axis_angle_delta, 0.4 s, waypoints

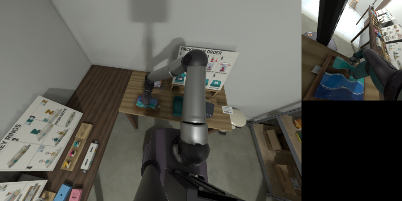R 365 252 871, 0 -1 -100, -99 13 0, 13, tips 14 31 125, 24 59 126, 6 60 125, -10 43 56, -22 42 51. Base. Camera 6 167 1632, 47 8 -88, 18 -98 0

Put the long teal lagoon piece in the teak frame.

position: -0.5 -0.5 -1.5; rotation: -0.02 0.01 1.00 1.8; gripper: 0.0; thumb: 0.3 1.9 -0.6; index: -0.2 -1.0 -0.4; middle: 0.0 -0.8 -0.3; ring: 0.0 -0.1 0.0; little: 0.0 0.0 0.0
